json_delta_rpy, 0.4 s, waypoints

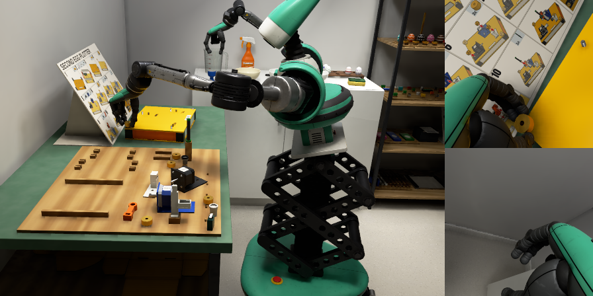R 474 -418 1053, 0 0 -100, 98 -20 0, 40, tips 15 19 125, 23 74 126, 6 74 125, -10 40 66, -22 39 60. L 622 258 912, -1 0 -100, -93 37 1, 22, tips 16 -28 124, 24 -66 125, 6 -65 124, -10 -42 56, -22 -42 51. Base. Camera 63 1509 1378, 17 -91 -38, -98 -20 3

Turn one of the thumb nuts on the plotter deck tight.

{"right": {"position": {"x": 1.4, "y": -1.1, "z": 0.1}, "grip": 0.42, "thumb": {"thumb_x": 0.3, "thumb_y": 0.3, "thumb_z": -0.1}, "index": {"index_x": 0.0, "index_y": 0.9, "index_z": 0.0}, "middle": {"middle_x": 0.0, "middle_y": -0.1, "middle_z": 0.2}, "ring": {"ring_x": 0.1, "ring_y": -0.4, "ring_z": 0.1}, "little": {"little_x": 0.3, "little_y": 0.0, "little_z": -0.8}}, "left": {"position": {"x": 0.2, "y": 0.6, "z": 0.1}, "rotation": {"roll": 0.0, "pitch": -0.5, "yaw": 49.0}, "grip": 0.24, "thumb": {"thumb_x": 0.0, "thumb_y": 1.1, "thumb_z": 0.0}, "index": {"index_x": 0.0, "index_y": 0.1, "index_z": 0.0}, "middle": {"middle_x": 0.0, "middle_y": 0.4, "middle_z": -0.3}, "ring": {"ring_x": -0.7, "ring_y": 0.3, "ring_z": 0.6}, "little": {"little_x": 0.0, "little_y": 0.0, "little_z": 1.0}}, "base": {"forward": 0.0, "left": -0.6, "turn_left": 0.0}}
